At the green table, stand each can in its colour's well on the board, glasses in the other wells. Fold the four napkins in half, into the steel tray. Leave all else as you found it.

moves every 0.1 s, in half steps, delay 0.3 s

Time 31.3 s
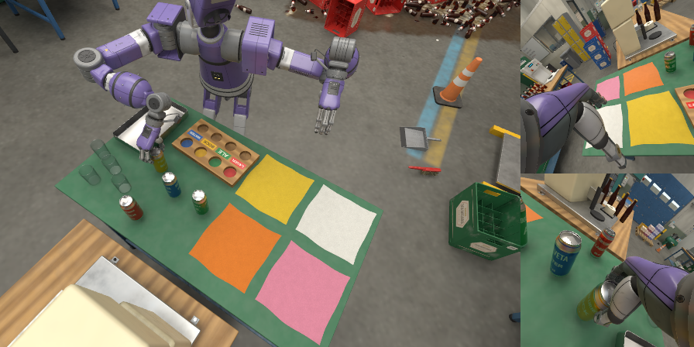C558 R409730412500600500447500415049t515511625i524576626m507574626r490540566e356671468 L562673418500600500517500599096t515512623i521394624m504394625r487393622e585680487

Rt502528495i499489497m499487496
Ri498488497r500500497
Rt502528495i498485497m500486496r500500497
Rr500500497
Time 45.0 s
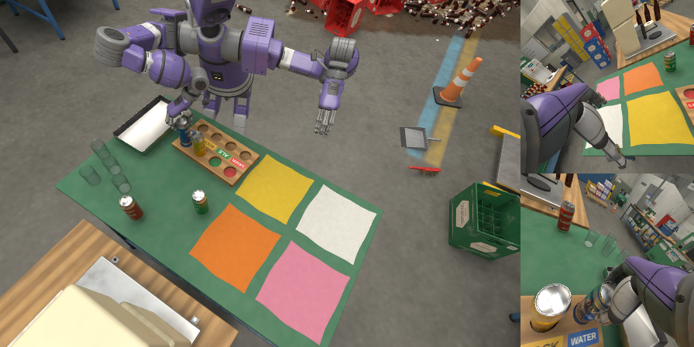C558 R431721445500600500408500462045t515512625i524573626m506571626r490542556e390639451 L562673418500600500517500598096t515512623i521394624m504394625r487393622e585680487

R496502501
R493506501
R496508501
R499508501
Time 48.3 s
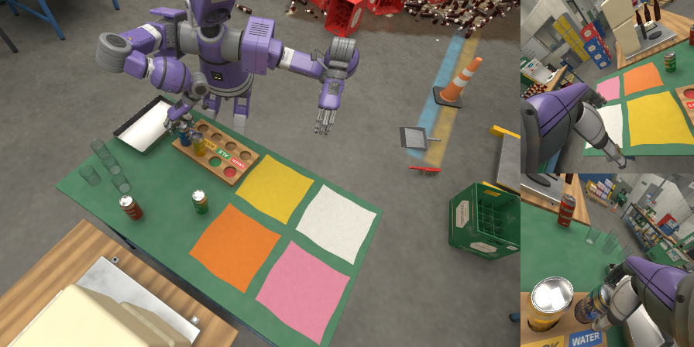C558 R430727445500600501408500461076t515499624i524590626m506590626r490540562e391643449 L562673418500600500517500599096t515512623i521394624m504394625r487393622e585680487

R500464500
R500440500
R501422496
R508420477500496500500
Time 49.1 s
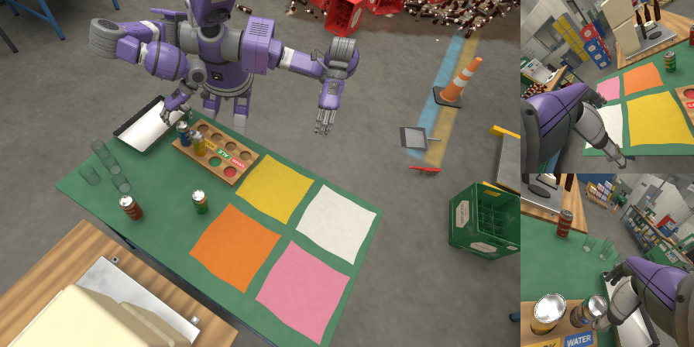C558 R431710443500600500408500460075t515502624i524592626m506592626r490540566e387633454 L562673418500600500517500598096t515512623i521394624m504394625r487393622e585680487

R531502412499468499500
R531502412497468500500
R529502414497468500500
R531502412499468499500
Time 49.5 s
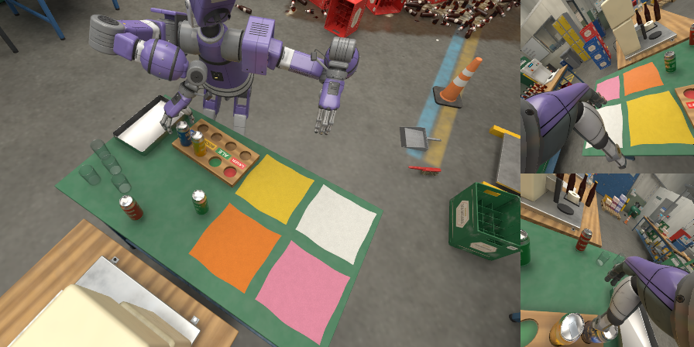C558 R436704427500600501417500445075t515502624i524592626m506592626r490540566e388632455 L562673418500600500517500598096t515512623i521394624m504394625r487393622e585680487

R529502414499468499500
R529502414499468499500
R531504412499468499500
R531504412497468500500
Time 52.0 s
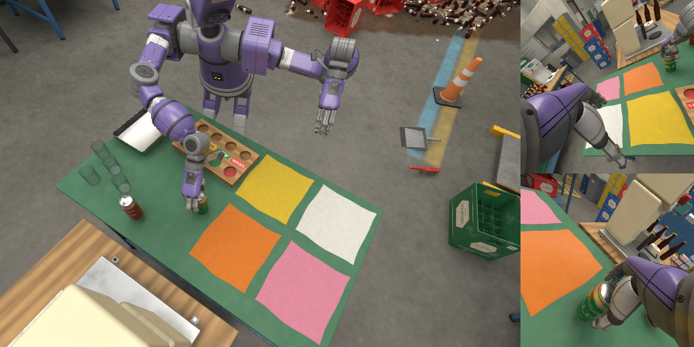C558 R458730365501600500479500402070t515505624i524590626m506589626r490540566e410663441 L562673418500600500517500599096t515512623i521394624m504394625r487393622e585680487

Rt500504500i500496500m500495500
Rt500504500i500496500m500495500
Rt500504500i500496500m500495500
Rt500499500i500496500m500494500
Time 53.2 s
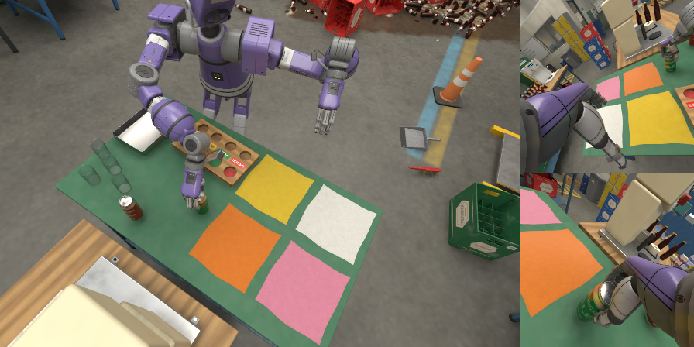C558 R457730365501600500479500402050t515510624i524575626m506574626r490540566e410663441 L562673418500600500517500599096t515512623i521394624m504394625r487393622e585680487

Rt502528495i499487497m500487496
Ri499487497r500500497
Rt502528495i498485497m499486496r500500497
hold
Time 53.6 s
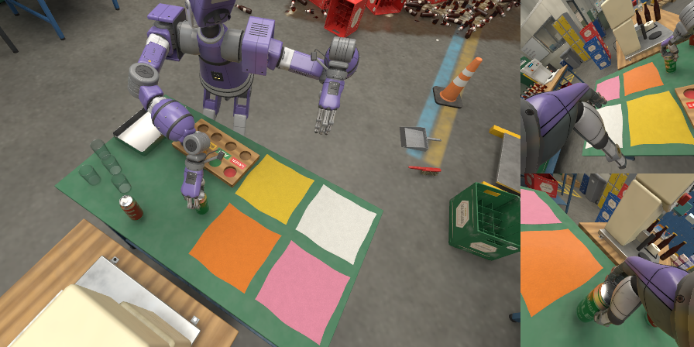C558 R458730365501600500479500402046t515512624i524574626m506572625r490540564e410663441 L562673418500600500517500599096t515512623i521394624m504394625r487393622e585680487

Rr500500497
hold
Rr500501497
hold
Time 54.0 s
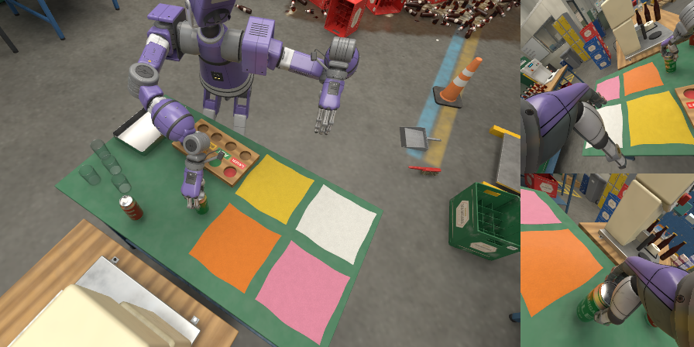C558 R458730365501600500479500402045t515512624i524574626m506572625r490540561e410663441 L562673418500600500517500599096t515512623i521394624m504394625r487393622e585680487

hold
R500482500r500501498
R500462503
R501438510
R503430525500502500500
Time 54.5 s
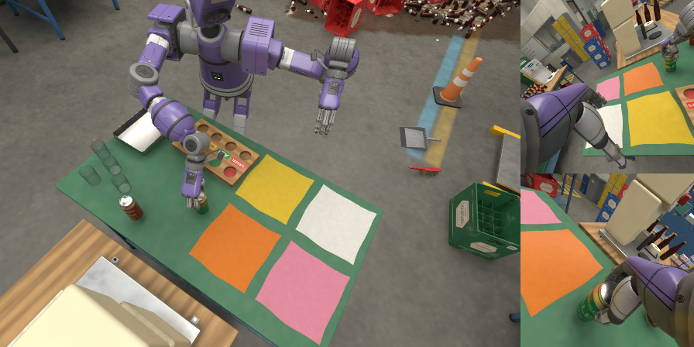C558 R458730365501600500479500402045t515512624i524574626m506572625r490541557e410663441 L562673418500600500517500599096t515512623i521394624m504394625r487393622e585680487

R506450551501504501500
R510478572501506501500
R512494582500508500500
R510496586501510499500
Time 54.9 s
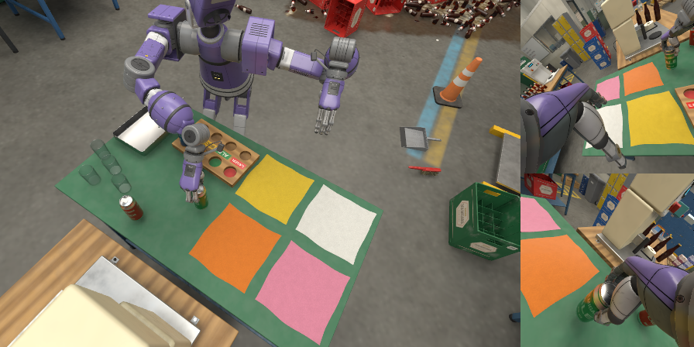C558 R458719367501600499478499402045t515512624i524573626m506572625r490542556e407656442 L562673418500600500517500598096t515512623i521394624m504394625r487393622e585680487

R512498588501508499500
R512498585501508501500
R512498585501508501500
R512500585503508500500
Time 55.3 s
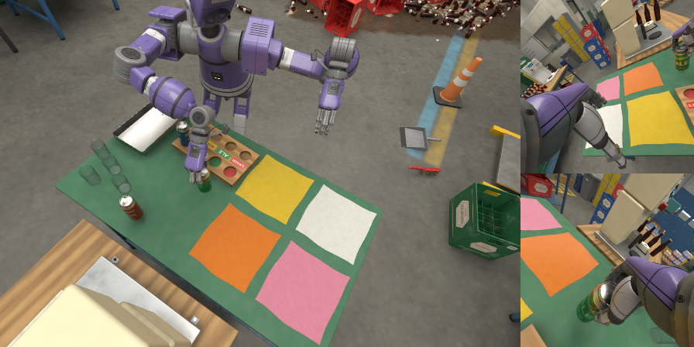C558 R460716384501600499472500404045t515512624i524573626m506572625r490542556e402650444 L562673418500600500517500598096t515512623i521394624m504394625r487393622e585680487

R512500585503508500500
R512500582500508500500
R512508571500508500500
R509516554
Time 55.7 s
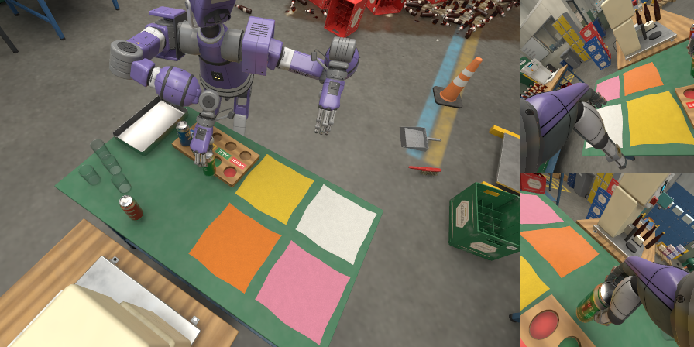C558 R463716403501600499467500406045t515512624i524573626m506572625r490542556e400646445 L562673418500600500517500598096t515512623i521394624m504394625r487393622e585680487

R504524533503502500500t501528495r500501500
R501526513
R500516503
R500504500
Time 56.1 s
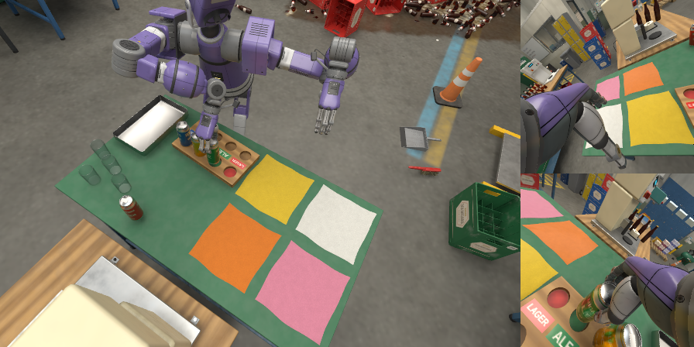C558 R465718418501600499462499407045t515512624i524573626m506572625r490542556e403645445 L562673418500600500517500599096t515512623i521394624m504394625r487393622e585680487

hold
hold
hold
R500502500
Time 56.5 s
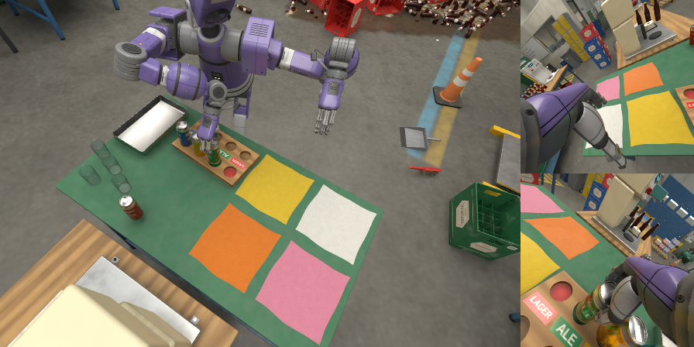C558 R465721420501600500462500408045t515512624i524573626m506572625r490543556e404647445 L562673418500600500517500599096t515512623i521394624m504394625r487393622e585680487

R500504500
R500506500
R500510500
R500512500
R500510500
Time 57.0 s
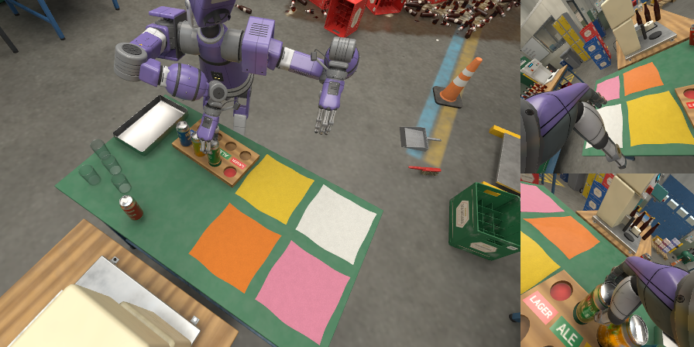C558 R465722420501600500462500408045t515512624i524573626m506572625r490543556e404647444 L562673418500600500517500599096t515512623i521394624m504394625r487393622e585680487

R500508500
R501510501
R500510500
R500508500
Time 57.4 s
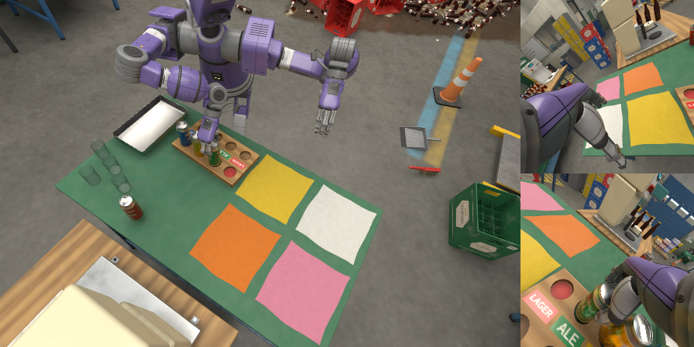C558 R465725420501600500462500408045t515512624i524573626m506572625r490543556e404649444 L562673418500600500517500599096t515512623i521394624m504394625r487393622e585680487

R500506500
R500504500
R500506500
R500508500
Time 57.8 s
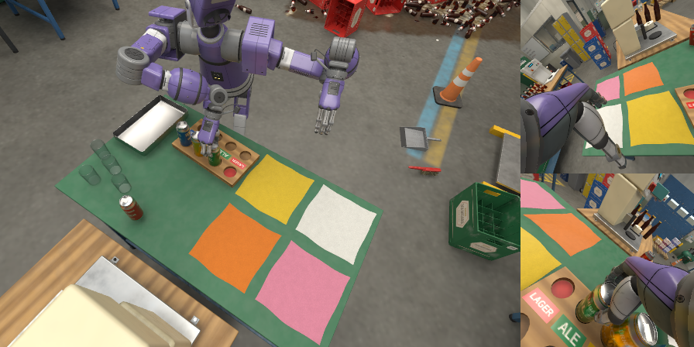C558 R465727420501600500462500408045t515512624i524573626m506572625r490543556e405650444 L562673418500600500517500599096t515512623i521394624m504394625r487393622e585680487

R500498500
hold
hold
hold
hold
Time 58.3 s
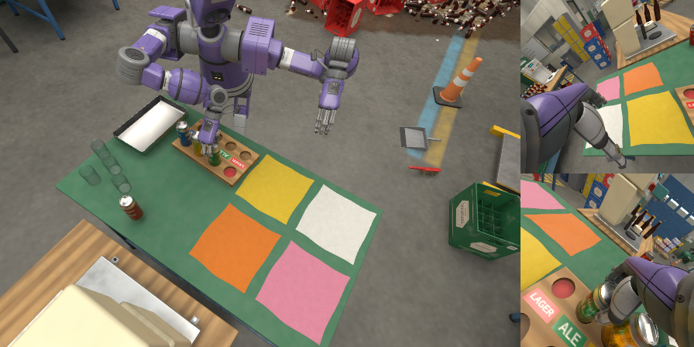C558 R465727420501600500462500408045t515512624i524573626m506572625r490543556e405650444 L562673418500600500517500599096t515512623i521394624m504394625r487393622e585680487

hold
R500500500t500517498i499491498m500492498
Rt500503500i500499500m500499500
Rt500499500i500501500m500501500
Rt500499500i500502500m500502500
Rt500499500i500502500m500502500
Rt500498500i500503500m500503500
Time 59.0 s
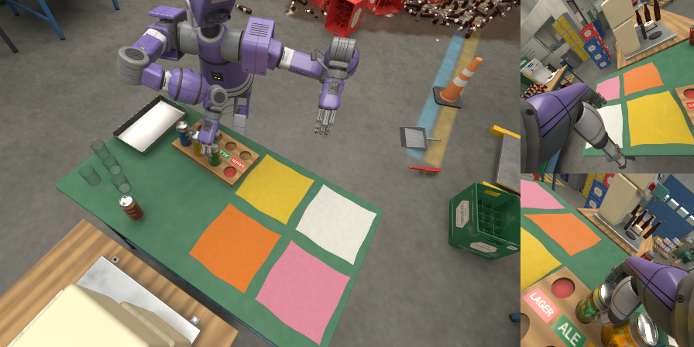C558 R465727420501600500462500408047t514511625i524574626m506572626r490543556e405650443 L562673418500600500517500599096t515512623i521394624m504394625r487393622e585680487

Rt500494500i500509500m500510500r500499503
Rt501490500i500514500m500515500r500498506
Rt500490500i500514500m500516500r500497507
Rt500495500r500498506
Rt500500499m501505500r500499504
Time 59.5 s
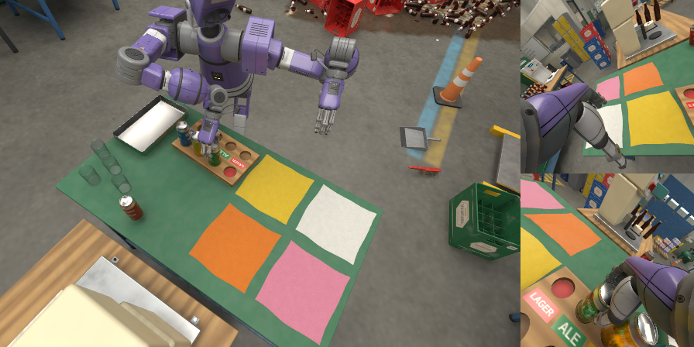C558 R465727420501600500462500408055t514508625i524579626m506577626r490543556e405650443 L562673418500600500517500599096t515512623i521394624m504394625r487393622e585680487

Rt500502500r500500503
R500494500
R500476500
R500454500
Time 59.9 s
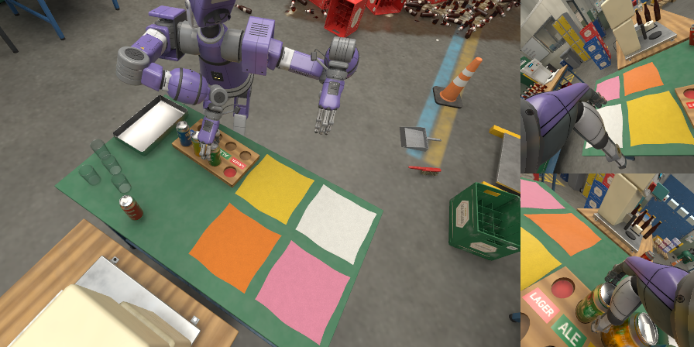C558 R465727420501600500462500408078t515499624i524592626m506593626r490540564e405650443 L562673418500600500517500599096t515512623i521394624m504394625r487393622e585680487

R499430499
R493420493
R476422479
R459440465
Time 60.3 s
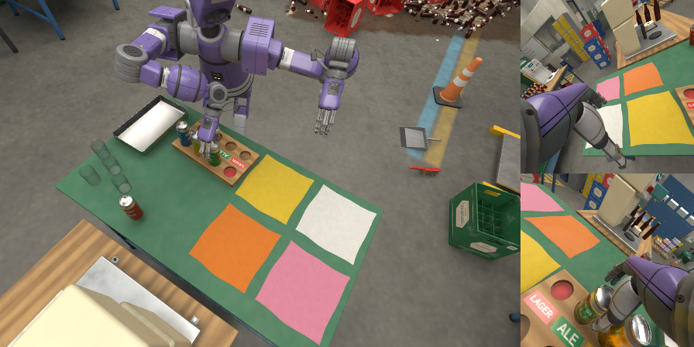C558 R465722420501600500462500408077t515500625i524592626m507593626r490540566e404647444 L562673418500600500517500599096t515512623i521394624m504394625r487393622e585680487

R445468451500498500500
R438488444
R433498439500498500500
R433502439499496501500
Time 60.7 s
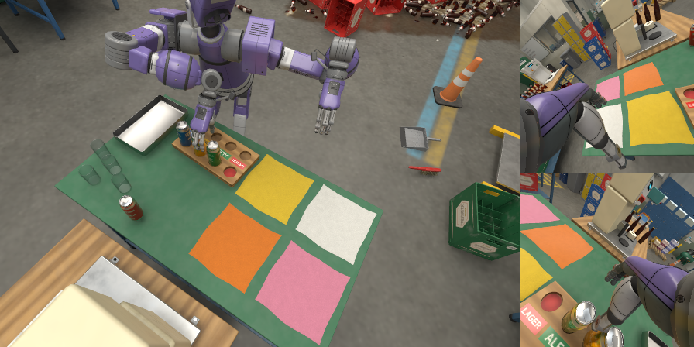C558 R460706415501600500462500408077t515501625i524592626m507593626r490540566e397640448 L562673418500600500517500598096t515512623i521394624m504394625r487393622e585680487

R433502439
R433500439500498500500
R435500441500498500500
R435500441
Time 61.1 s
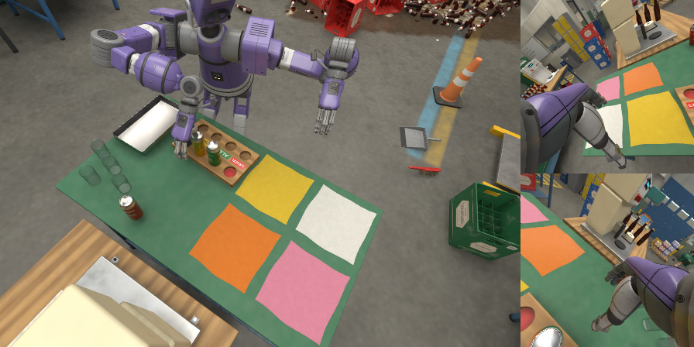C558 R446705403500600500464500407077t515501625i524592626m507593626r490540566e385642452 L562673418500600500517500598096t515512623i521394624m504394625r487393622e585680487

R435500441499498501500e476510510
R433500439500496500500e479508510
R435500441
R432502441
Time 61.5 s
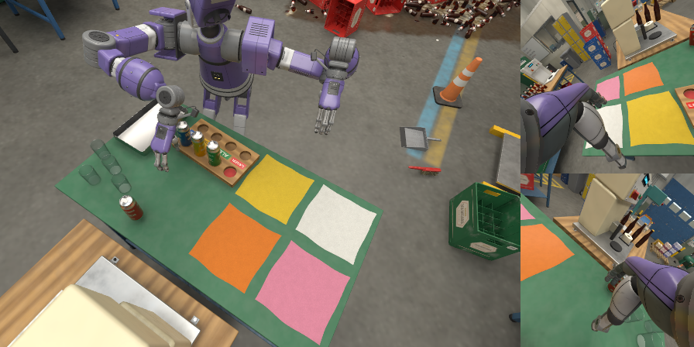C558 R432705390500600500466500406077t515501625i524592626m507593626r490540566e377645454 L562673418500600500517500599096t515512623i521394624m504394625r487393622e585680487

R435500441497498500500
R435502441
R433500439499498501500
R438508444499496501500
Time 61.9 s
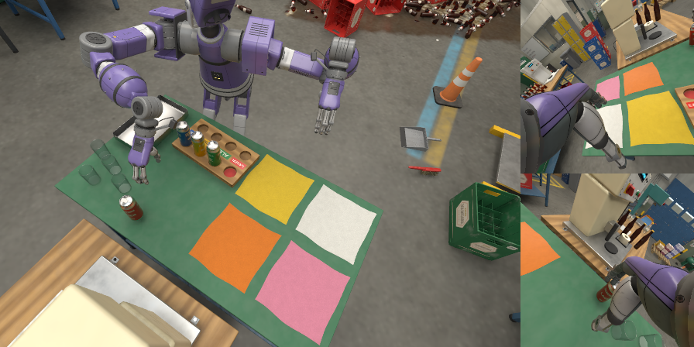C558 R417705377500600501467501406077t515501625i524592626m507593626r490540566e374648456 L562673418500600500517500598096t515512623i521394624m504394625r487393622e585680487

R443526449
R455550458
R474570475
R489580489
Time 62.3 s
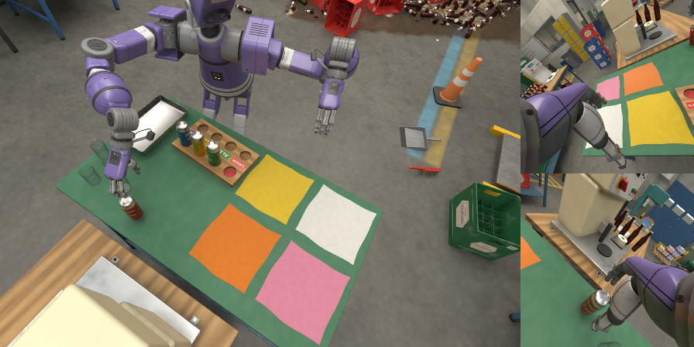C558 R402705364500600500470500405077t515501625i524592626m507593626r490540566e374652454 L562673418500600500517500599096t515512623i521394624m504394625r487393622e585680487

R497574497
R500560500
R501544501
R500530500500500500500
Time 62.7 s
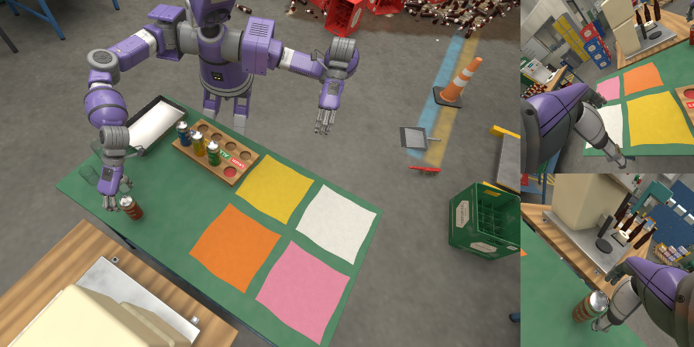C558 R396719358500600500470500405077t515501625i524592626m507593626r490540566e376661451 L562673418500600500517500599096t515512623i521394624m504394625r487393622e585680487

R500514500
hold
hold
R499500499t500504500i500497500m500496500
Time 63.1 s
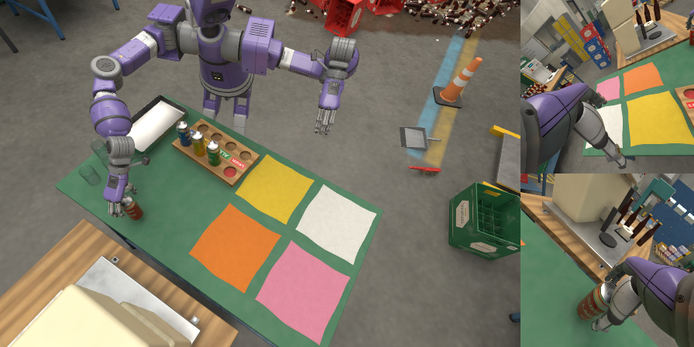C558 R396729358500600500470500405077t515501625i524592626m507593626r490540566e377666451 L562673418500600500517500599096t515512623i521394624m504394625r487393622e585680487

R497500494
Rt500504500i500497500m500496500
Rt500504500i500497500m500495500
Rt500504500i500497500m500495500
Rt500504500i500497500m500495500
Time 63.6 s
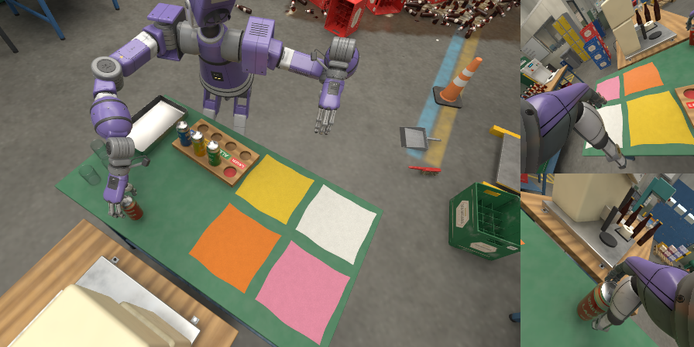C558 R395730357500600500470500405072t515503625i524590626m507590626r490540566e377666450 L562673418500600500517500599096t515512623i521394624m504394625r487393622e585680487

Rt500504500i500496500m500495500
Rt500504500i500496500m500494500
Rt500504500i500496500m500494500
Rt500504500i500496500m500494500
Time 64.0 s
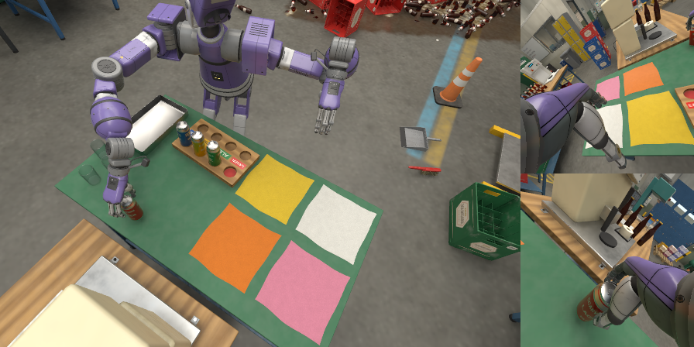C558 R395730357500600500470500405063t515507625i524587626m506585626r490540566e377666450 L562673418500600500517500599096t515512623i521394624m504394625r487393622e585680487

Rt500504500i500496500m500494500
Rt500499500i500496500m500494500
Ri500495500m500497500
Ri500495500m500500499
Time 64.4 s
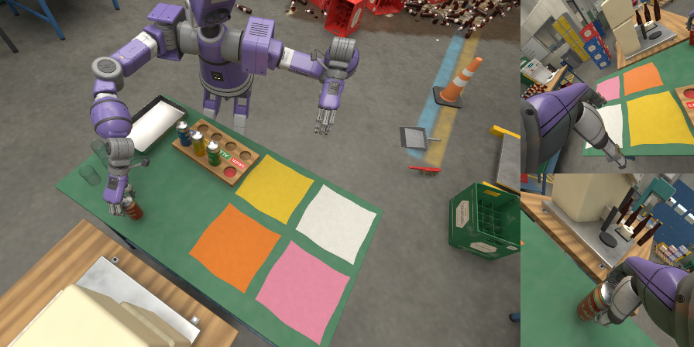C558 R395730357500600500470500405054t515511625i524582626m506578626r490540566e377666450 L562673418500600500517500599096t515512623i521394624m504394625r487393622e585680487

Ri500494500
Ri500494500
Rt500505499i500497499m500497499
Rt501516498i499494498m500492498r500501498
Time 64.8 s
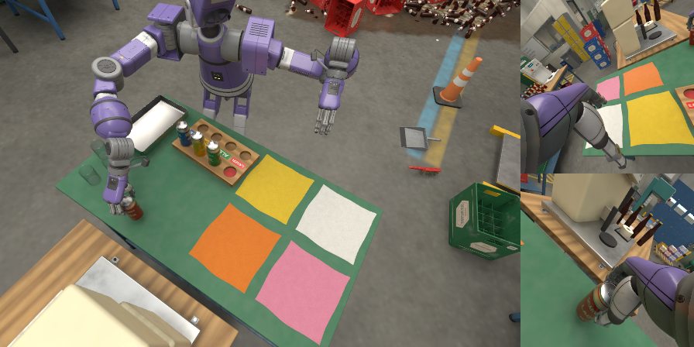C558 R395730357500600500470500405050t515510625i524576626m506574626r490540566e377666450 L562673418500600500517500599096t515512623i521394624m504394625r487393622e585680487

Rt502526496i499490497m499488497r500500497
Rt502527496i499487498m499488497
Rt502528495i499485497m500487496r500500497
Ri498485497r500500497
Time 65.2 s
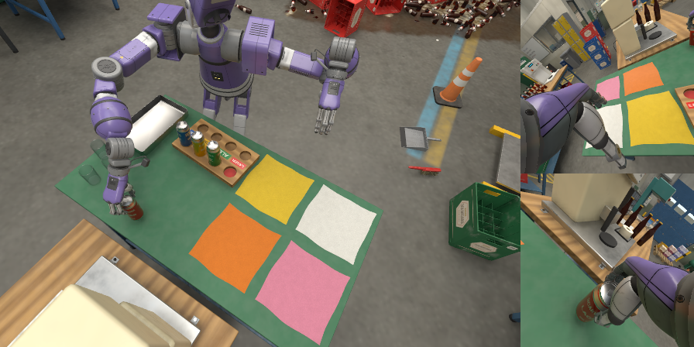C558 R395730357500600500470500405047t515511624i524574625m506573625r490540565e377667450 L562673418500600500517500599096t515512623i521394624m504394625r487393622e585680487

hold
Rr500500497
hold
hold
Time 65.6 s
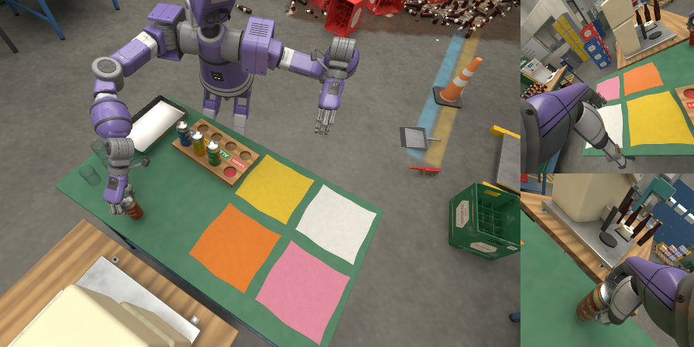C558 R395730357500600500470500405045t515513624i524574625m506572625r490540561e377667450 L562673418500600500517500599096t515512623i521394624m504394625r487393622e585680487

R500482500r500501498
R501462501
R514440506
R530436513t503527495r500501499
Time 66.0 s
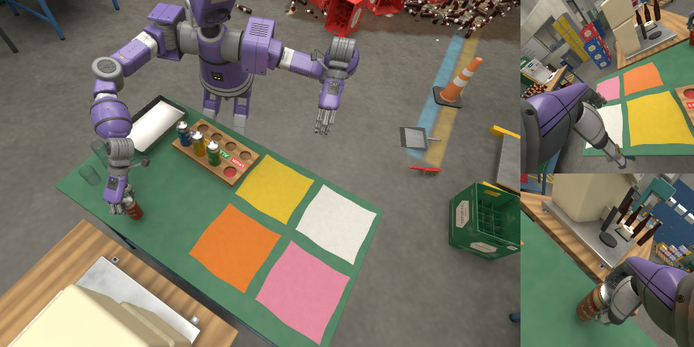C558 R395730357500600500470500405045t515513624i524574625m507572625r490540559e377667450 L562673418500600500517500599096t515512623i521394624m504394625r487393622e585680487

R550454521
R568480528500502500500e510472499
R578494532r500501499e517476494
R576496534
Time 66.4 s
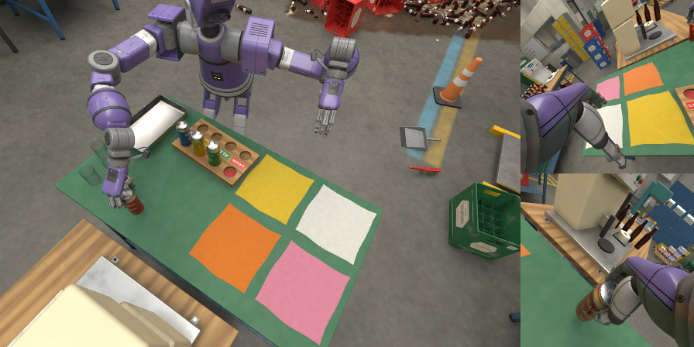C558 R400718359500600499470499405045t515513624i524574625m507572625r490542557e376661451 L562673418500600500517500599096t515512623i521394624m504394625r487393622e585680487

R581496535501502499500
R576498534
R578498532500502500500
R578496532
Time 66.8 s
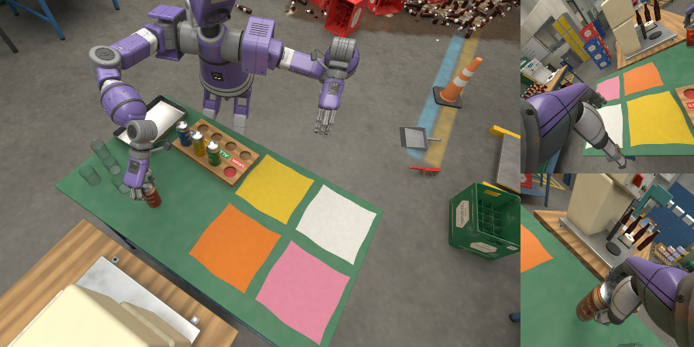C558 R416717366500600499469499405045t515513624i524574625m507572625r490543556e379656450 L562673418500600500517500599096t515512623i521394624m504394625r487393622e585680487

R578496532
R576496534501502499500
R576498534
R578498535
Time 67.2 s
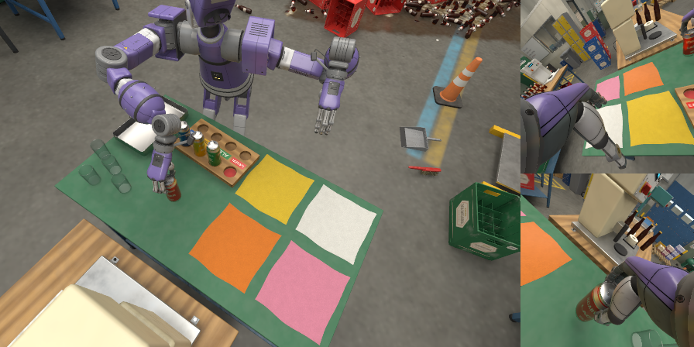C558 R433716373500600499467499405045t515513624i524574625m507572625r490543556e386654448 L562673418500600500517500599096t515512623i521394624m504394625r487393622e585680487

R575496538501502501500
R575496544
R569498546500502500500
R567498549500502500500
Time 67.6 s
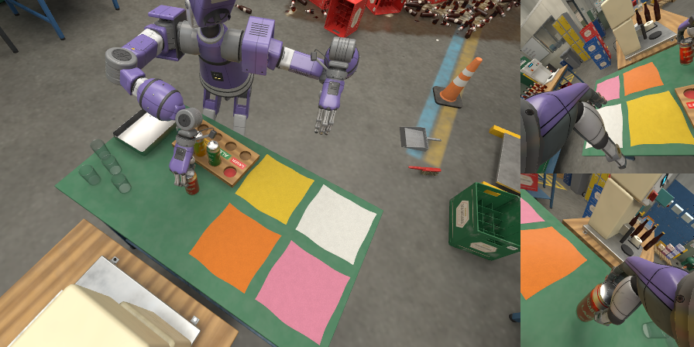C558 R450716380500600500466500406045t515513624i524574625m507572625r490543556e395653445 L562673418500600500517500599096t515512623i521394624m504394625r487393622e585680487

R565498554500502500500
R564498558501502499500
R561498561501504499500e541508496
R557500559e538528493
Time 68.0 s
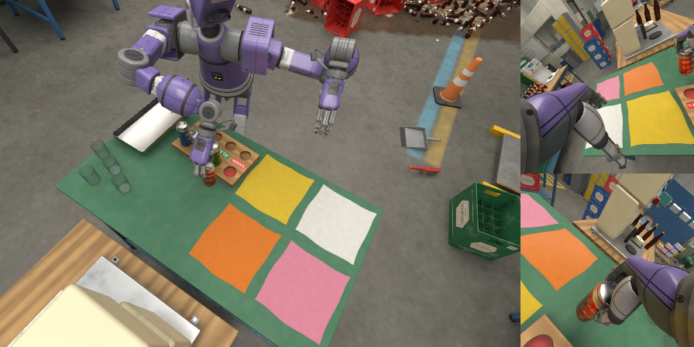C558 R465716390500600500464500407045t515513624i524574625m507572625r490543556e405651443 L562673418500600500517500599096t515512623i521394624m504394625r487393622e585680487

R548508551500502500500e534544491
R534514537e525540494
R520524523e517548494
R510524510e507546496
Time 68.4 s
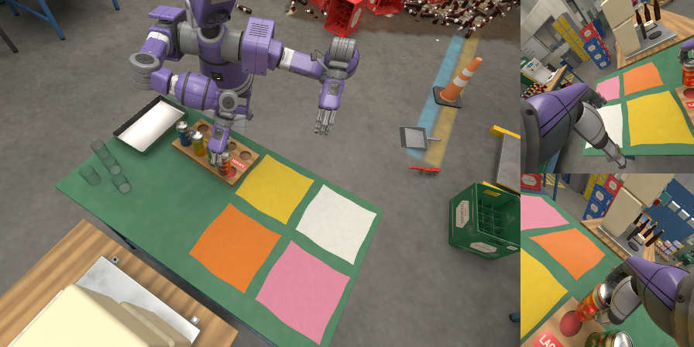C558 R478716403500600500462500407045t515513624i524574625m507572625r490543556e414654442 L562673418500600500517500599096t515512623i521394624m504394625r487393622e585680487

R501518501t501527495
hold
hold
hold
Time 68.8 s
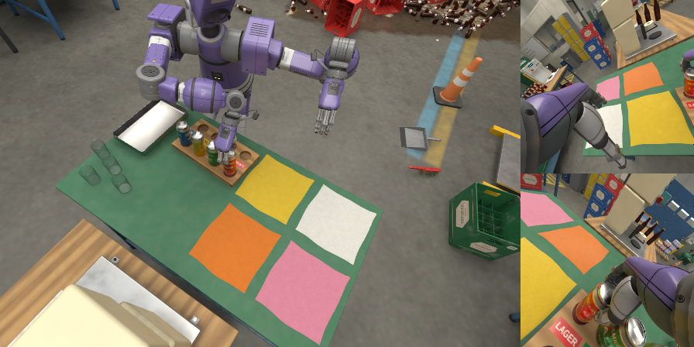C558 R482721407500600500462500407045t515513624i524574625m507572625r490543556e417664441 L562673418500600500517500598096t515512623i521394624m504394625r487393622e585680487

R499500501
R499502501
R499506501
R500508500e500516500
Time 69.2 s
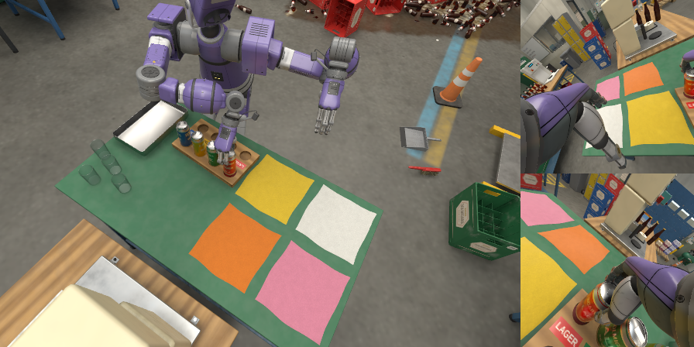C558 R482721407500600500462500407045t515513624i524574625m507572625r490543556e417664441 L562673418500600500517500599096t515512623i521394624m504394625r487393622e585680487

R500510500e501524499
R500510500e501522499
R500510500e500518500
R500508500
